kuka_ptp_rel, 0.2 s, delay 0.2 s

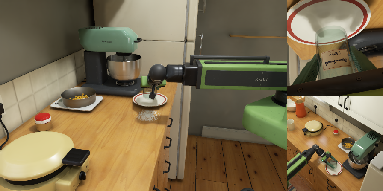R joints -53 29 -55 -80 83, 573 350 991, 75 -35 -56, 42 91 0, 69. Torso joints 635. Camera -338 957 1417, 78 -49 -39, -53 -85 -1

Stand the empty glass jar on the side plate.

PTP_REL {A1 0.73, A2 1.9, A3 2.11, A4 0.20, A5 -0.88}
GRIP(59.1)
